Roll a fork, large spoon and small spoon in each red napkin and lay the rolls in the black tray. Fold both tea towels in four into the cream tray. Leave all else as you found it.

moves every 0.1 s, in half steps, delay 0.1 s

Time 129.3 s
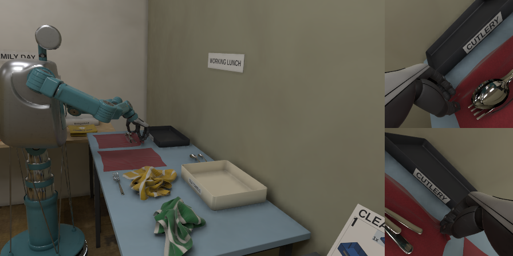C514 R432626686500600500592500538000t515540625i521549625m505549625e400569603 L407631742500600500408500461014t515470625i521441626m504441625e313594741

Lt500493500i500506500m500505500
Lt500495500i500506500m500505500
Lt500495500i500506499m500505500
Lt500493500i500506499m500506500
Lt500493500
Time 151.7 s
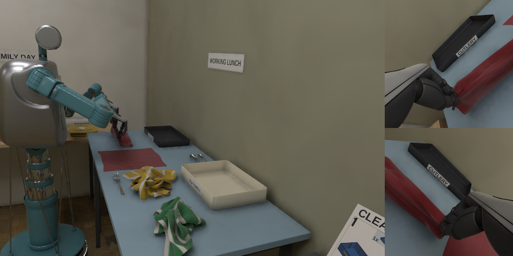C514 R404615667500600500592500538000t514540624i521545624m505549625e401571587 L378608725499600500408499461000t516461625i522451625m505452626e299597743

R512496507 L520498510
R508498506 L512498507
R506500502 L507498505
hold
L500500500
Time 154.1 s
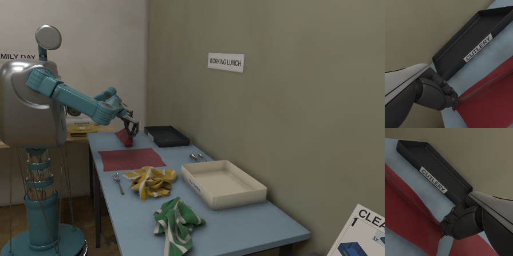C514 R418618675500600500592500538000t514540624i521545624m505549625e402570592 L399615735499600500408499461000t515461625i522451625m505452626e311594742

R516520509 L520528510
R514520508 L518528509
R513518505 L517526507
R511516505 L513522505
R507512503 L509516504
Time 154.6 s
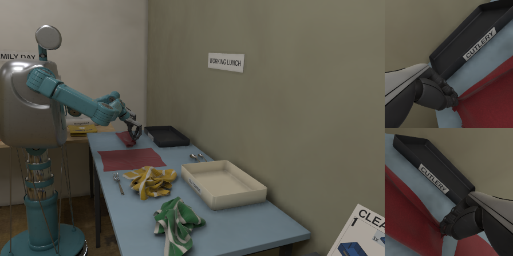C514 R422623677500600500592500538000t514540624i521545624m505549625e401571594 L404622737499600500408499461000t515461625i522451625m505452626e313594740

R504508502 L505512504
R502504501
L500502500
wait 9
R502500501 L502502501
R504502502 L504502502
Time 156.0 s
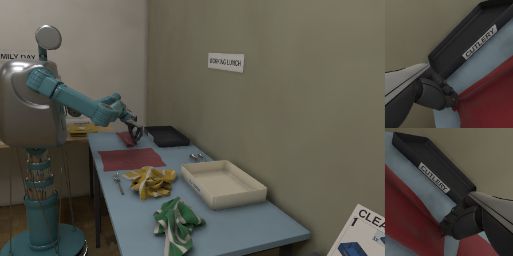C514 R423625678500600500592500538000t514540624i521545624m505549625e401572594 L405624738500600500408500461000t515461625i522451625m505452626e313595740

R507502503 L506502502
R507504503 L507504503
R509504504 L509506504
R511506505 L511508505
R511506505 L511508505
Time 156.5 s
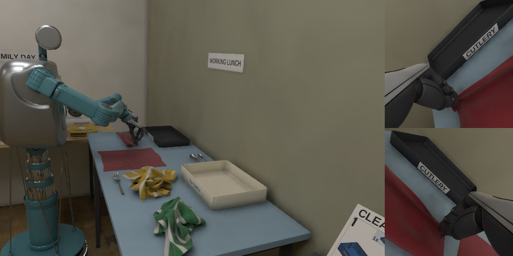C514 R425626678500600500592500538000t514540624i521545624m505549625e400572595 L407625738500600500408500461000t515461625i522451625m505452626e315594739

R510506506 L511508505
R511506505 L511508505
R511508505 L509508504
R511508505 L509510504
R511508505 L509510504
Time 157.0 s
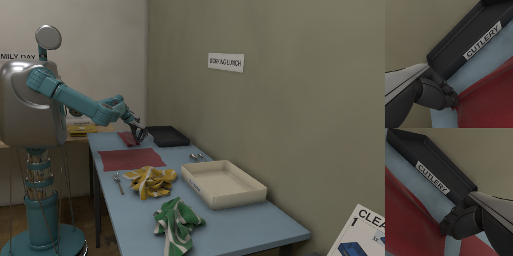C514 R428627680500600500592500538000t514540624i521545624m505549625e400572597 L410627740500600500408500461000t515461625i522451625m505452626e316594738

R509508504 L507508503
R507506503 L506508502
R506504502 L504506502
R504504502 L504504502
hold
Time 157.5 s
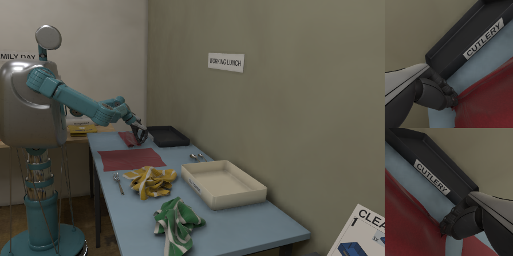C514 R430629680500600500592500538000t514540624i521545624m505549625e400572598 L411629740500600500408500461000t515461625i522451625m505452626e317594738

hold
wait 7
Rt504526488i497486493 Lt503471487
Rt503518493i499494497m499498498 Lt502480491i498510495m499503496
Rt502501498i500507501m499508500 Lt501497497i499495499m499491499
Rt501489500i500517502m499515500 Lt500510499i500485500m499484499
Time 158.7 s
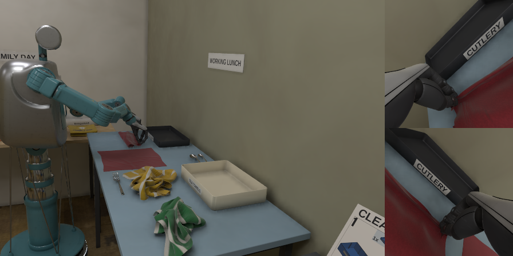C514 R430629681500600500592500538000t514542623i522548625m504551625e400572598 L411629740500600500408500461000t514460624i521449625m504450625e317594738

Rt502485501i499512500m500515501 Lt501513500i500483501m500484501
Rt501488501i499513500 Lt501513501i500487500m500489501
Rm500504500 Lt500506501i500496500
Lt500501500m500499500
hold
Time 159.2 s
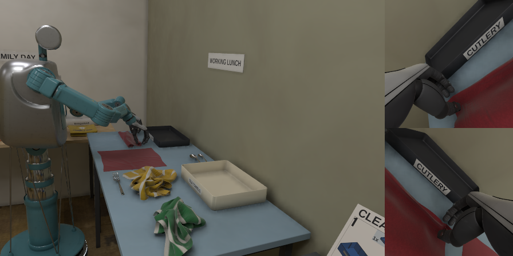C514 R430629680500600500592500538022t515528624i521564625m504566625e400572598 L411629740500600500408500461024t515473625i521434625m504434625e317594738

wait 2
R500494500t500497500i500504500m500503500 L500494500t500503500i500498500m500498500
R502488501t500491500i500509500m500509500e506488500 L500486500t500508500i500492500m500492500
R503480499t500486500i500514500m500514500 L502478501t500514500i500487500m500487500
R501476498t500483500i500517500m500517500 L501472503t500517500i500483500m500483500
R502470496t500484500i500516500m500515500 L496464505t500517500i500484500m500484500
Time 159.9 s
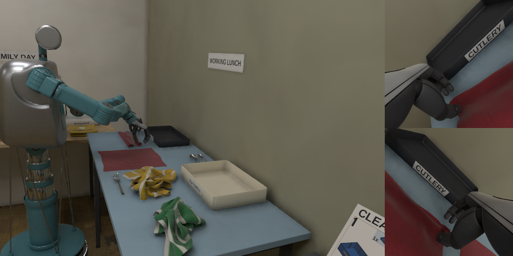C514 R431626680500600500592500538043t515518624i521576625m504577625e401570598 L412626740500600500408500461042t515482624i521425626m504424626e318593739

R500464496t500489500m500510500 L491460507i500489500e499486519
R497462490 L484462508
R493466484 L475466509
R489470478 L466472510
R486472475 L463476511
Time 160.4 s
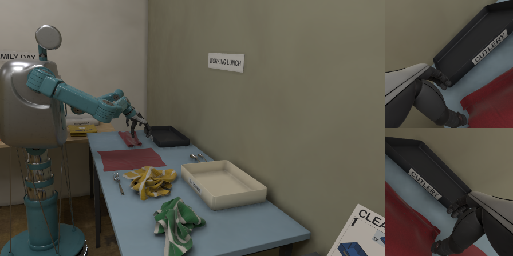C514 R430617678500600500592500538070t515505624i521589625m504589625e403567594 L407616742500600500408500461070t515496624i521411626m504411625e315591743

R486478477 L466482510
R487484479 L471488508
R491490485 L478494506
R494494489 L483496504
hold
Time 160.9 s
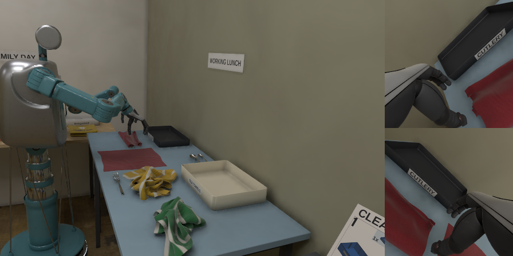C514 R427613673500600500592500538070t515504624i521589625m504589625e404566589 L400613744500600500408500461070t515496624i521411626m504411625e310591746

hold
R500500500 L500500500
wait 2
L500500494t500505500i500495500m500494500
L501500487
L500502478m500496500
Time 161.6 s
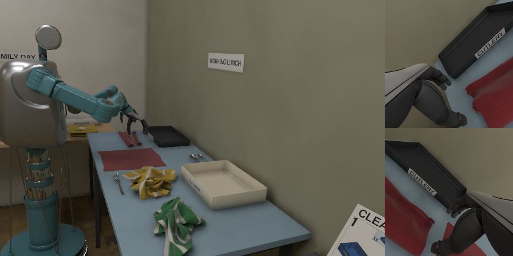C514 R426612672500600500592500538070t515504624i521589625m504589625e404566589 L399613744500600500408500461075t515498624i521408626m504408626e310591746

L501502472
L500506463
L500508457
L500510457
L500514457
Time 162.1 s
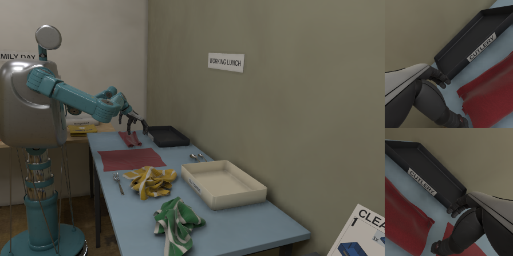C514 R426612672500600500592500538070t515504624i521589625m504589625e404566589 L399614735500600500408500461080t515501624i521406626m504406626e311594742

L500518457
L500518459
L499522461
L499528465
L500536474
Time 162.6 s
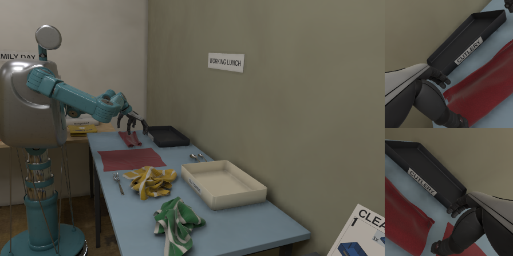C514 R426612672500600500592500538070t515504624i521589625m504589625e404566589 L399619724500600500408500461080t515501624i521406626m504406626e312597736

L498538484
L499538491
L501532498
L500524500
L500518500
